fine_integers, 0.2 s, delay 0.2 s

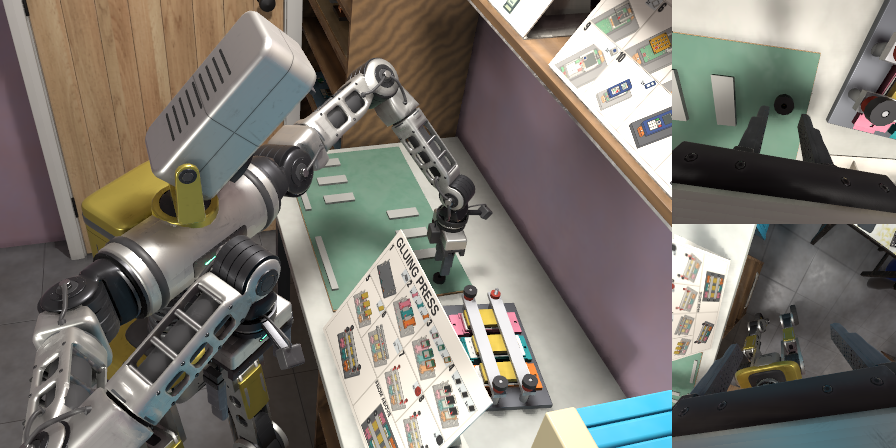R 307 -150 419, 0 0 -100, 0 -100 0, 110. L 253 554 68, 0 0 -100, 70 -71 0, 37. Base. Camera 710 -574 1211, -42 62 -66, 80 60 5
30704,-14954,41880,-31415,-1,0,11000,25280,55353,6811,-29045,-11934,-17,3735,0,0,0

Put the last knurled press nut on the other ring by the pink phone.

30702,-14956,41877,-31416,0,1,11000,25257,55371,5736,-28294,-13638,-19,3735,-2,2,0
